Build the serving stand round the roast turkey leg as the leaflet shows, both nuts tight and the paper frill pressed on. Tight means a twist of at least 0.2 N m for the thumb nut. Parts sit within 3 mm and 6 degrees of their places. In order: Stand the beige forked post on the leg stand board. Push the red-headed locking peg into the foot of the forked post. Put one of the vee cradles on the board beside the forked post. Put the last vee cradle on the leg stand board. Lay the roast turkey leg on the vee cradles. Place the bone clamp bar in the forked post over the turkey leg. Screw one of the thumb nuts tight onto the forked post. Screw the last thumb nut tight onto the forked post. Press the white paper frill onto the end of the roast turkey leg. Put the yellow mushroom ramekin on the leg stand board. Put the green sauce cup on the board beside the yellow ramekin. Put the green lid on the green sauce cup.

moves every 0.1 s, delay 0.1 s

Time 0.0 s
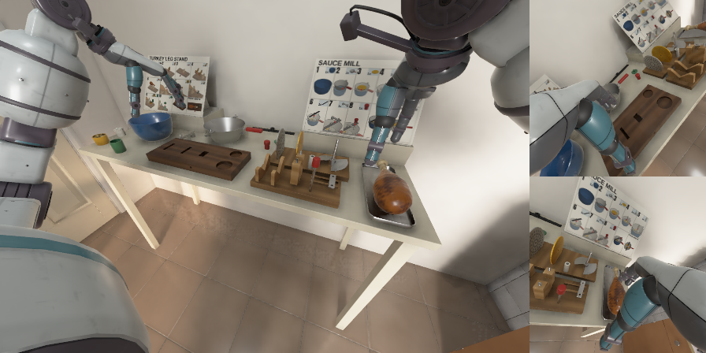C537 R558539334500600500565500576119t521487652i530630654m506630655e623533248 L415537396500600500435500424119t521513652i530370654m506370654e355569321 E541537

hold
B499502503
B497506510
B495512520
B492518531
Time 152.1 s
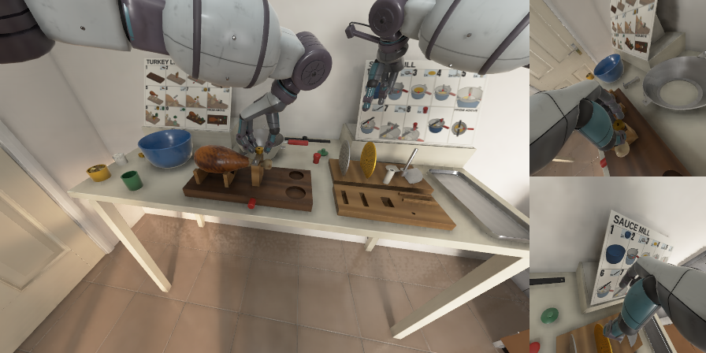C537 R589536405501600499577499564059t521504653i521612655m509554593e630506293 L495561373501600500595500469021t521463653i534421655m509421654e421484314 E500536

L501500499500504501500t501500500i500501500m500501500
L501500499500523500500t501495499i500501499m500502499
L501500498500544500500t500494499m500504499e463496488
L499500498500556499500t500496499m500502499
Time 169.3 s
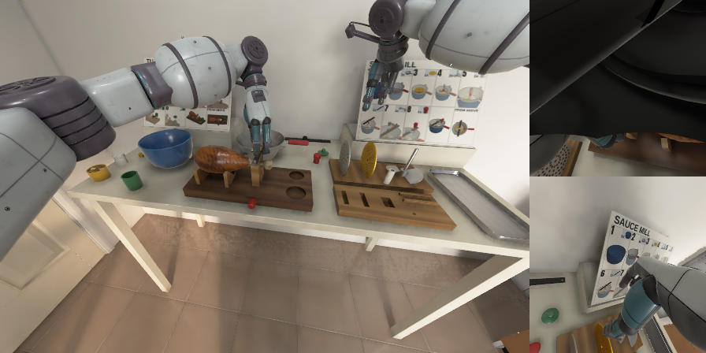C537 R589536406501600499577499564059t521504653i521612655m509554593e630506293 L494562373502600500477500597014t524459652i534424654m508425654e415521323 E500536

L500499499501528502500e529453495
L499498500501520502500t495491497i499506498m500502499e520466494
L498499500500513501500t498497499i500502499m500501499e514479496
L499498500500508501500t499500500i500501500m500499500
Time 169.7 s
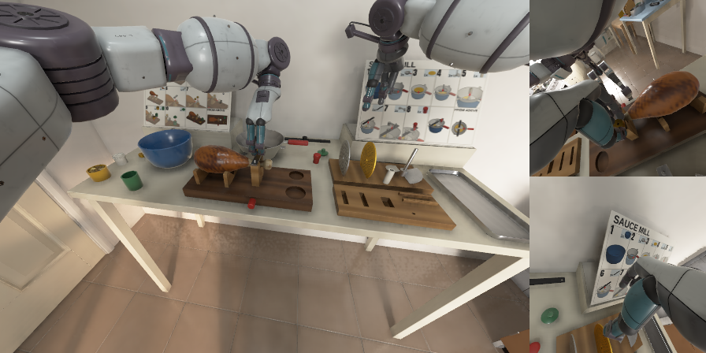C537 R589536405501600499577499564059t521504653i521612655m509554593e630505293 L494561373501600500519500598014t526459652i534423655m508427653e426503322 E500536

Lt498501500i500501500
Li499500500m500498501
Lt499500499m500498500
Lt499502499i500497499m500496500
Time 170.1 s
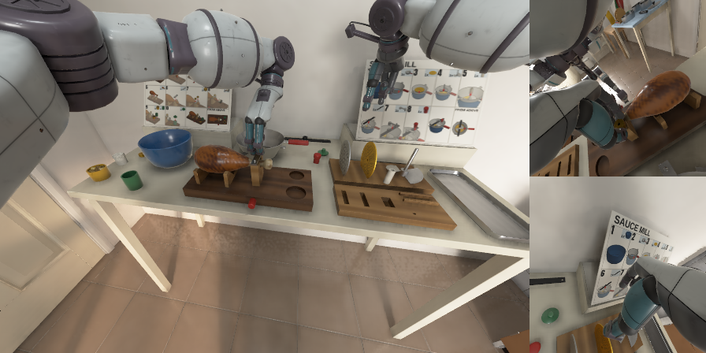C537 R589536405501600499577499564059t521504653i521612655m509554593e630505293 L494561373500600500525500597018t526462653i534421655m508425654e429499321 E500536

Lt498507500i500493499m501490500
Lt497508501i500494500
Lt497505501m501495501
Lt498501500
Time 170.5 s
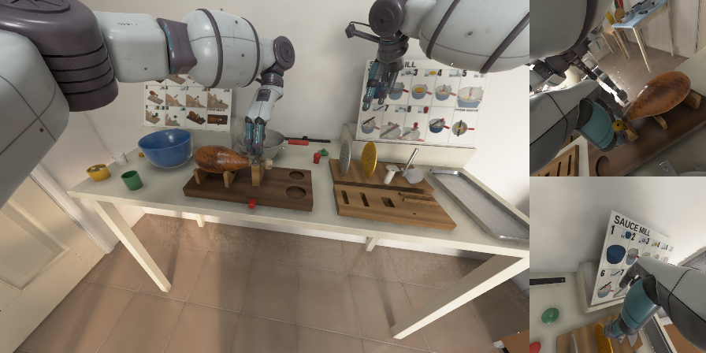C537 R589536405501600499577499564059t521504653i521612655m509554593e630505293 L494561373500600500525500597032t524468653i534415654m509416654e429499321 E500536

hold
L500499500500494500500
L499495501500476500500e488497497
L498492501500458500500e475495494
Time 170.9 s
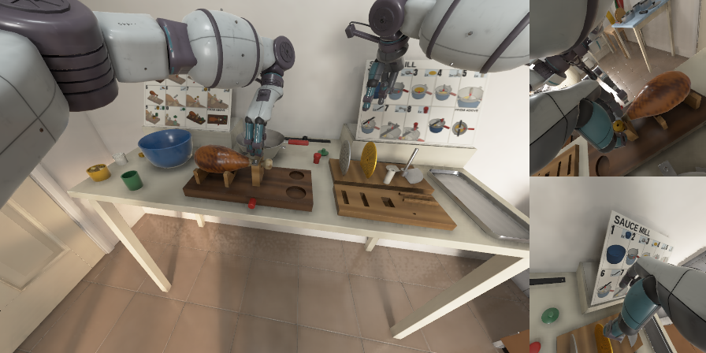C537 R589536405501600499577499564059t521504653i521612655m509554593e630505293 L494561373500600500523500597034t522469653i534414655m509415655e428500321 E500536

L497492500500449499500e461494490
L498495499500447499500e448511491
L498497499500447499500e437529490
L498499499500447498500
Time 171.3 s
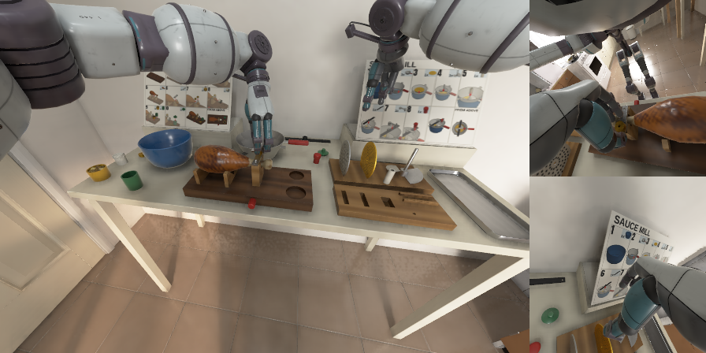C537 R589536405501600499577499564059t522504653i521612655m509554593e630505293 L494558373498600501461499592034t522469653i534414655m509415655e415499318 E500537

L498500499500447498500e437518479
L499498498500447498500
L500498497500447498500
L500498497501448497500e457477467
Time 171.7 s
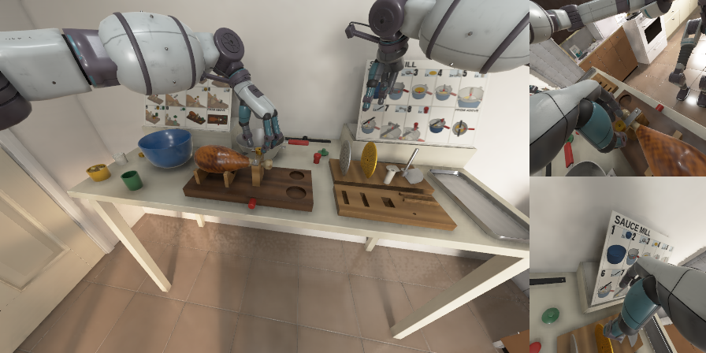C537 R589536405501600499577499564059t521504653i521612655m509554593e630505293 L494559373498600500410498543034t522469653i534414655m509415655e393506312 E500536

L501501497501451497500
L501503498501454498500e481460470
L502506499501462498500e489470478
L502508499501471499500e492486487
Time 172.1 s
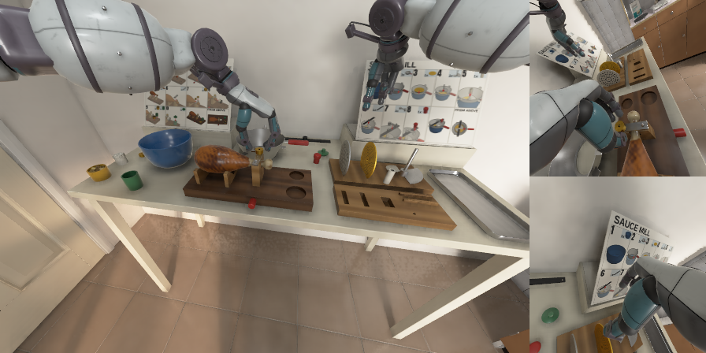C537 R589536405501600499577499564059t521504653i521612655m509554593e630505293 L494559372499600499403499476034t522469653i534414655m509415655e380495300 E500536

L500509499501481499500e492500494
L500504501501488499500e495501497
L500501500501494500500e497500498
hold
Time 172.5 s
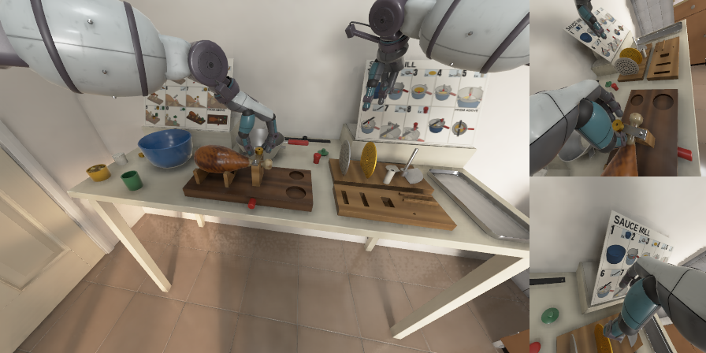C537 R589536405501600499577499564059t521504653i521612655m509554593e630505293 L494562372500600499415500448034t522469653i534414655m509415655e378491296 E500537

hold
hold
hold
Lt499498500i500503500m500503500
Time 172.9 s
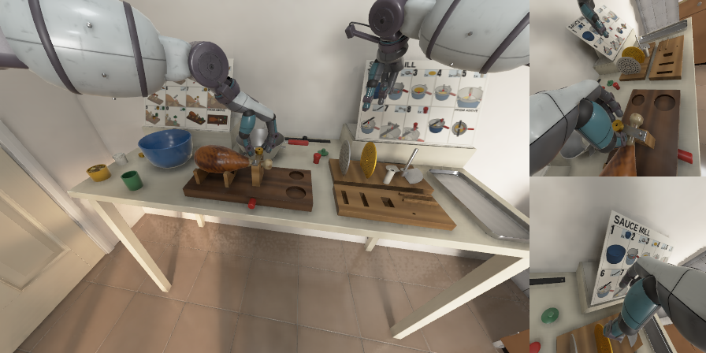C537 R589536405501600499577499564059t521504653i521612655m509554593e630505293 L494561372500600500416500446034t522469653i534414655m509415655e378491297 E500536

Lt499495500i500506500m500506500e499504501
Lt500492500i500509500m500509500
Lt500490500i500510500m500505500
L500500500t500492500i500505500m500501500
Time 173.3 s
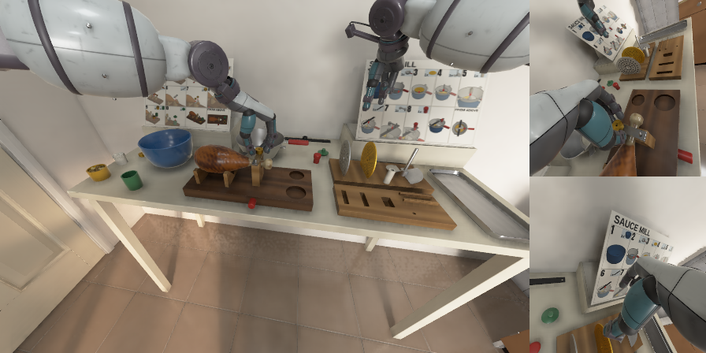C537 R589535405501600499577499564059t521504653i521612655m509554593e630505293 L494561372500600500416500446020t521463653i534422655m509422655e377492297 E500536

Lt500499500m500503499
Lt501486495i499507497m499510496
Lt503476491i498512495m499515494
Le497506501
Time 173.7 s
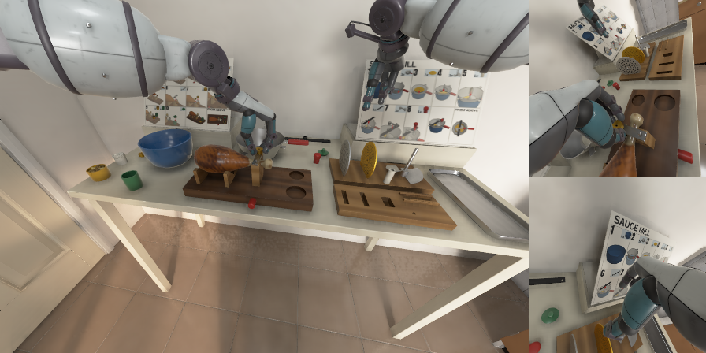C537 R589535405501600499577499564059t521504653i521612655m509554593e630505293 L494561372500600500416500446015t522460653i534426654m509423655e377492297 E500536

Lt502477492i498510497m499515494
Le496510502
Lt501477492
L500500500500501500500
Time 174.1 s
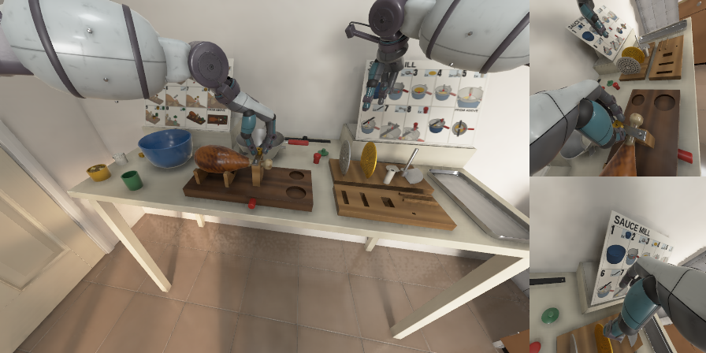C537 R589536405501600499577499564059t521504653i521612655m509554593e630505293 L494561372500600500416500446013t522459653i534428654m508423655e377494297 E500536

L500500500500506500500
L499500500500512500500
L499500501500519500500e500519508
L499500501500523500500
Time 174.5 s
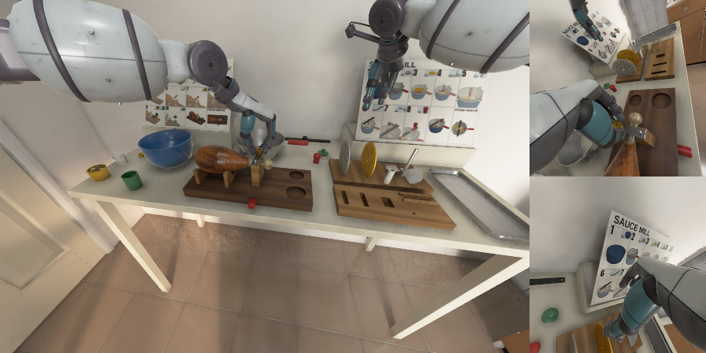C537 R589536405501600499577499564059t521504653i521612655m509554593e630505293 L494561372500600501410500456013t523459653i534428654m508424655e376498299 E500536

L500500501499526500500t500473490i498511496m500516493
L500500501499526500500t499470488i498513495m500516493e509522514
L500500501499526500500t498467486i497515494m500517492
L500500500500526500500t496468486
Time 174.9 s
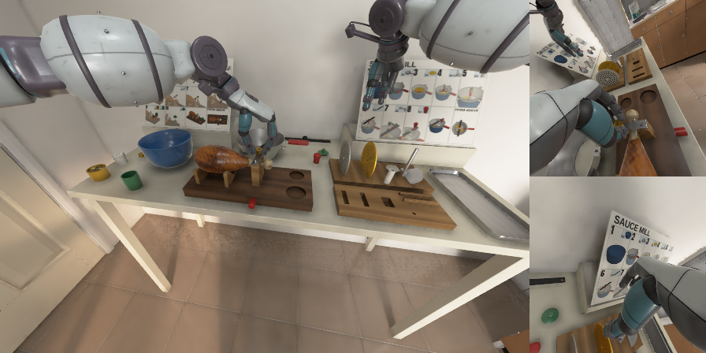C537 R589536405501600499577499564059t521504653i521612655m509554593e630505293 L494561372500600500401500489012t527458653i534427654m508426654e378507303 E500536

L500500500500526500500t494470487m500515493e517514515
L499501500500524501500t493471488m500513494
L500501499499521501500
L500501499499515501500t495483494i498511497m500507497
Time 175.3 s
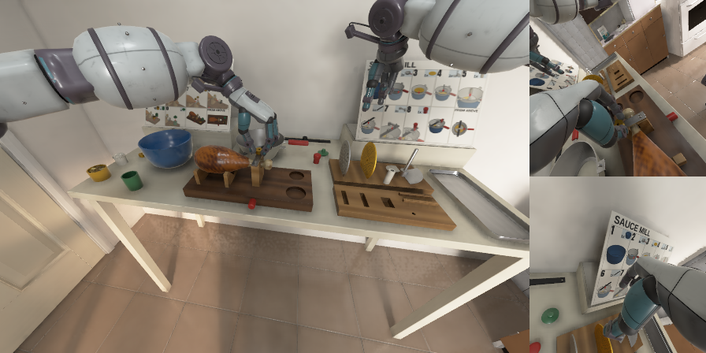C537 R589536406501600499577499564059t521504653i521612655m509554593e630505293 L494562373501600501403501522011t529458652i534424655m508428653e384513309 E500536

L500501499500505501500t499497499i500502499m500501499
L499500499500497501500t499500500i500500499m500499500
L499500498500494501500t498501500i500500499m500498500
L499501498500494500500i499500500m500498500
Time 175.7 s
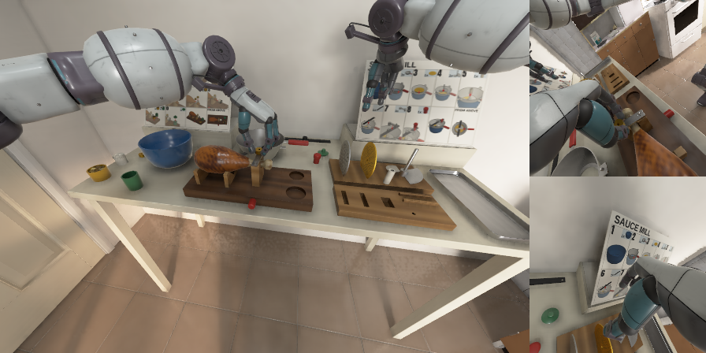C537 R589536405501600499577499564059t521504653i521612655m509554593e630506293 L494561373500600500404500527014t531459652i534422654m508427653e386515311 E500536

L500501499500496500500t498501500i499500500
Lt499504499i500497500m501495500
Lt495509500i500493500m501488501
Lt494509501i500492500m502486501
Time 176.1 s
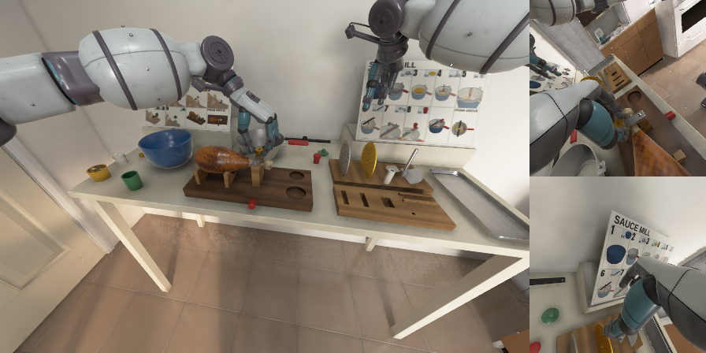C537 R589536405501600499577499564059t521504653i521612655m509554593e630506293 L494562373500600500403500523020t529462652i534420654m508423653e385515310 E500536

Lt494505501i500496500
Lm500498501
L500500500500499500500t498500500m500502500
L500500500500489500500e492491493
